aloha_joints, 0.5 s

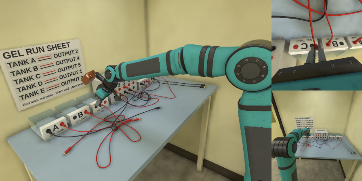R joints 10 9 97 13 40 -22, 859 -112 83, 59 4 -81, -7 100 0, 11. Camera 258 506 505, 46 -80 -40, -88 -47 -7
[0.181, 0.150, 1.694, 0.235, 0.690, -0.389, 0.10]

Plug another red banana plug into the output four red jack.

[0.360, 0.108, 1.667, 0.281, 0.754, -0.459, 0.00]
